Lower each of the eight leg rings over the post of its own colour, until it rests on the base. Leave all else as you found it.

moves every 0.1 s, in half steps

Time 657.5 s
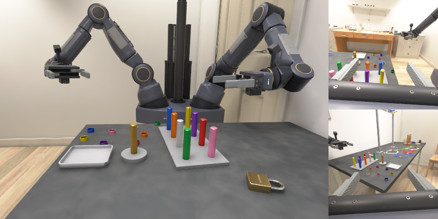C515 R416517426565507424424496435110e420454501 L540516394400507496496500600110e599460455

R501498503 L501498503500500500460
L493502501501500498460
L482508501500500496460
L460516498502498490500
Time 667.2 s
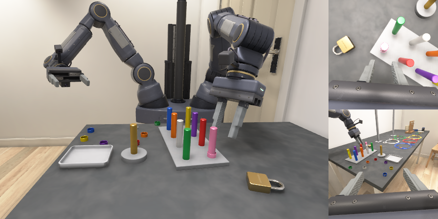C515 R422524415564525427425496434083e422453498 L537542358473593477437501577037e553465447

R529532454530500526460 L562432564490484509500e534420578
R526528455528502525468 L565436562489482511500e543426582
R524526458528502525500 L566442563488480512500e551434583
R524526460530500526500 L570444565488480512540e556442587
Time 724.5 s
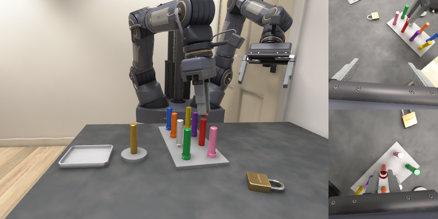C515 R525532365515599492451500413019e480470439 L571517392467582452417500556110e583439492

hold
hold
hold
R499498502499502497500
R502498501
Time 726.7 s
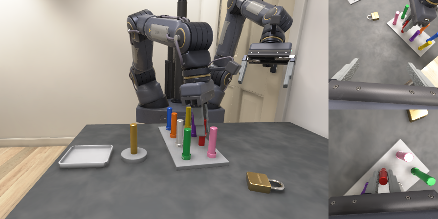C515 R525546365515598491451500413019e479473437 L571517392467582452417500556110e583439492

R499536502
R501524503500500500518
R499514502
R499506502
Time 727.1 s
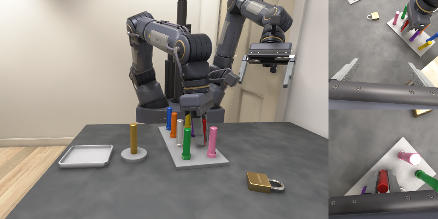C515 R525552365515598492451500413019e479475436 L571517392467582452417500556110e583439492

R499500502
hold
hold
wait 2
R494486504
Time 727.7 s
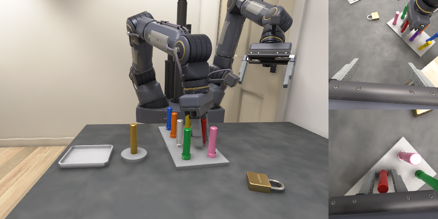C515 R525552365515598492451500413037e479475436 L571517392467582452417500556110e583439492

R488472508
R477448514
R470430520
R469414532
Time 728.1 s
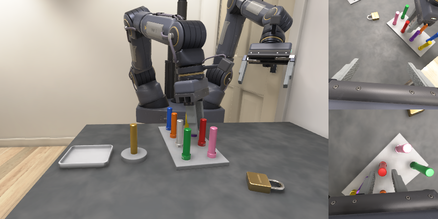C515 R522545367515598491451500413037e475469440 L571517392467582452417500556110e583439492

R473408543
R473404552
R473410558500500500540
R470424561502500501540
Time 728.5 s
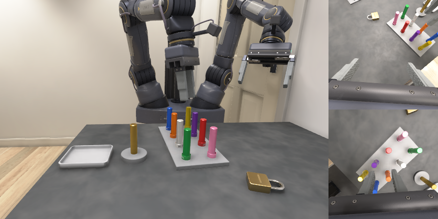C515 R516526376515598491451500413037e469457451 L571517392467582452417500556110e583439492

R468440558502500501540
R474464545500500500540e469476537
R482482532500500500540
R489496515502500501540
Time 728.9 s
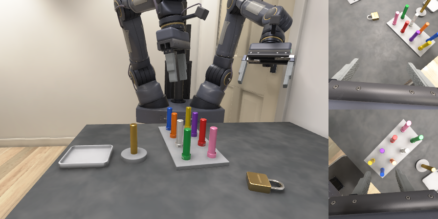C515 R510515386515598491451499413056e462451460 L571517392467582452417500556110e583439492

R497498507502500501540
R499500502500500500533
hold
R499498502
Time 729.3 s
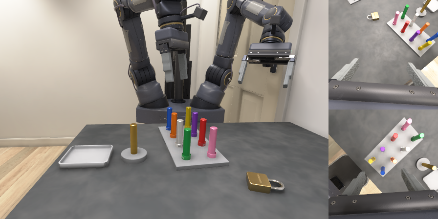C515 R509515387515598491451500413090e462450460 L571517392467582452417500556110e583439492

hold
hold
hold
hold
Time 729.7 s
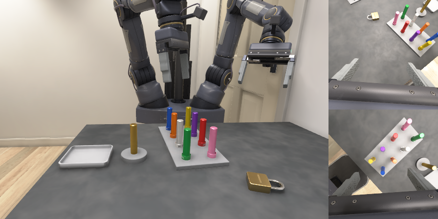C515 R509515387515598491451500413110e462450461 L571517392467582452417500556110e583439492

hold
hold
hold
hold
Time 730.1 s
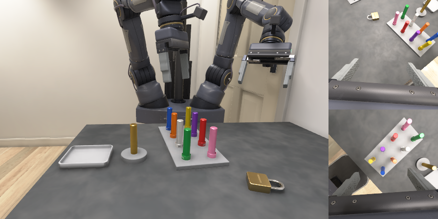C515 R509515387515598491451500413110e462450461 L571517392467582452417500556110e583439492

hold
hold
hold
hold
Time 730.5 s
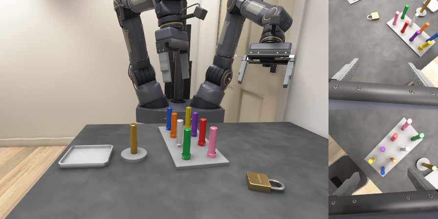C515 R509515387515598491451500413110e462450461 L571517392467582452417500556110e583439492

done
